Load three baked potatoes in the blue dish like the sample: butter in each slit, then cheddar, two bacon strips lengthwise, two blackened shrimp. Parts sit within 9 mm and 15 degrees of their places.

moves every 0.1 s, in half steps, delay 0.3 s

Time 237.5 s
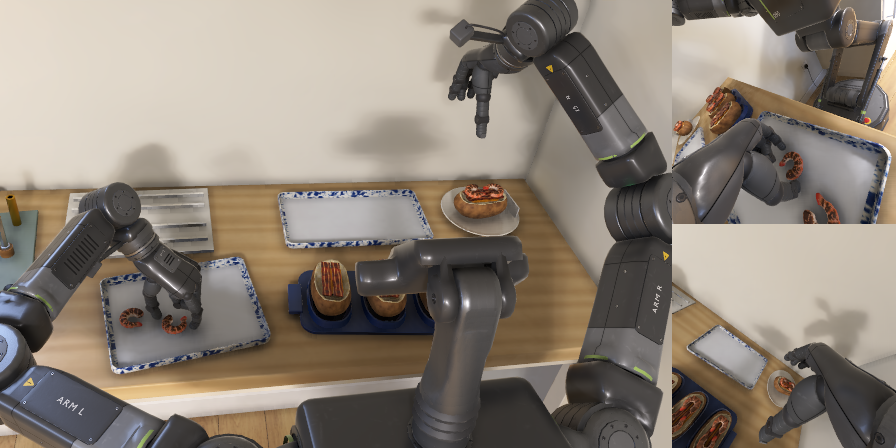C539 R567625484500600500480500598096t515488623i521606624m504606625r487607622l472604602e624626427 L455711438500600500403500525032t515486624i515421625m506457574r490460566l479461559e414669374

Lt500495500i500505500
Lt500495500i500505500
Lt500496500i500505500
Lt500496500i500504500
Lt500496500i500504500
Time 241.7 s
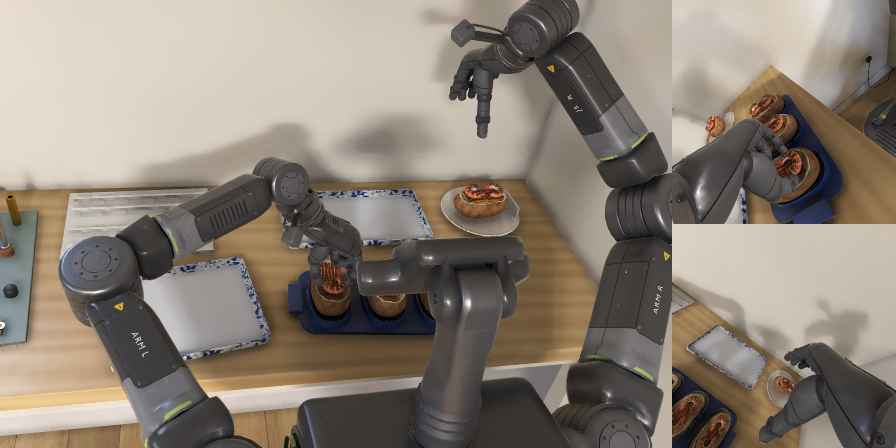C539 R568625484500600500480500598096t515488623i521606624m504606625r487607622l472604602e624626427 L520697454500600500400500494021t515478624i515429625m506455562r490457556l478458551e439658404

L498498498
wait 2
Lt500496499i500504499
Lt500499500i500501500
Lt500501500i500499500
Lt500502500i500498500
Lt500502500i500498500
Lt500503500i500498500
Lt500503500i500497500m500501502r500501502l500501501
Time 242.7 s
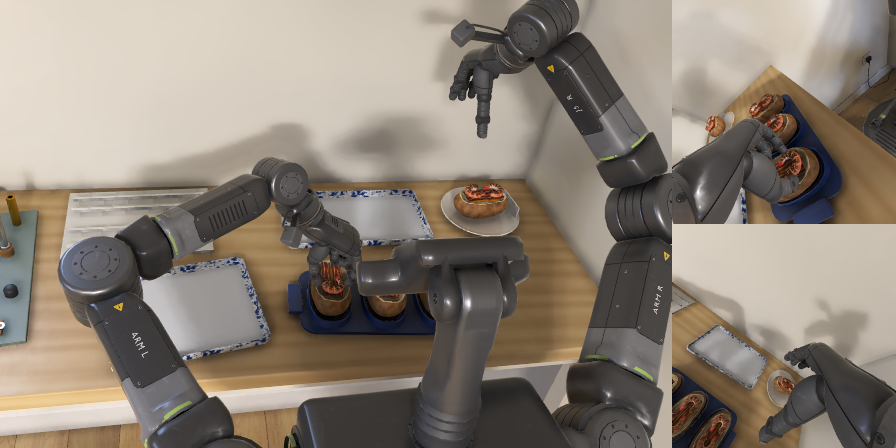C539 R568625484500600500480500598096t515488623i521606624m504606625r487607622l472604602e624626427 L520697454500600500400500494023t515479624i515428625m506455562r490457556l478458551e439658404

Li500497500m500502507r500502504l500501503
Lm500502507r500503505l501502506
Lm500501507r500501506
L498490498m500500505l500500502
L498476498r500499503l500500502
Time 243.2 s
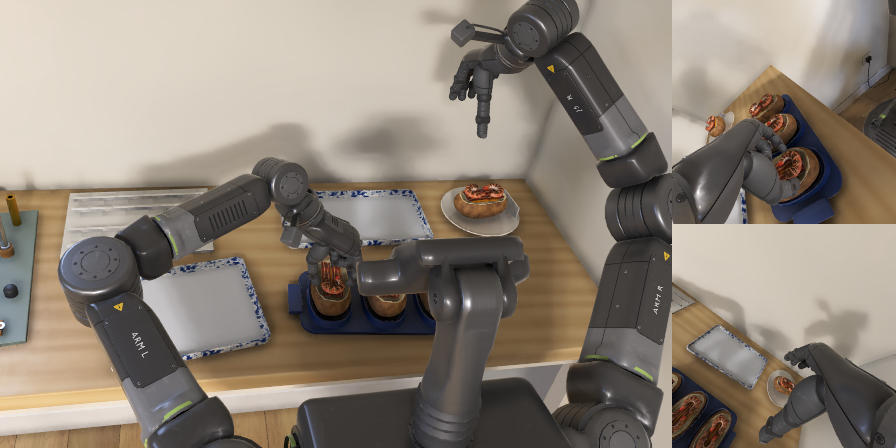C539 R568625484500600500480500598096t515488623i521606624m504606625r487607622l472604602e624626427 L520697454500600500400500494028t515483624i515424625m506457567r490459559l478460553e439658404

L486464495500496500500t500503500i500497500m500499502r500500502
L463458491502486500500r500500502l501501502
L431464486502474500500l500500502
L403472480500466500500r500501501e431484432
L389486477500462500500l500500501e426494422
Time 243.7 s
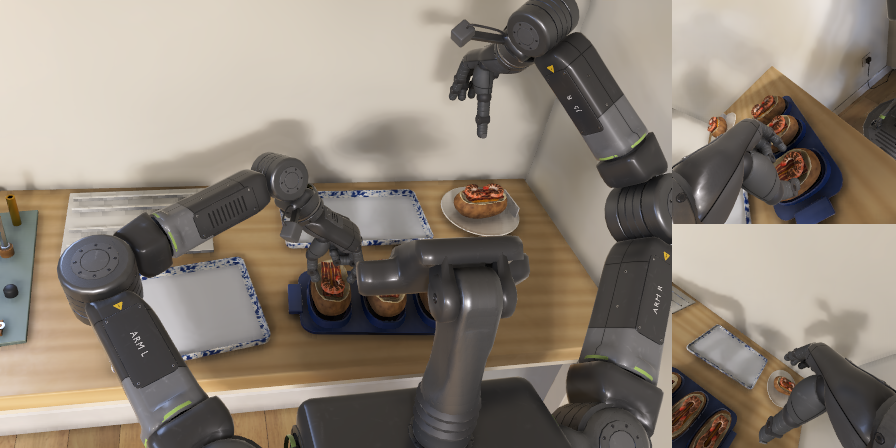C539 R568625484500600500480500598096t515488623i521606624m504606625r487607622l472604602e624626427 L519693454500600499400500492031t515485624i515422625m506457574r490459565l479461558e438656402

L383492477500460500500e427500414
L381502479500460500500e433510412
L383502479500460500500e441510411
L383508479500460500500e449510412
L387512477498460500500e457512414
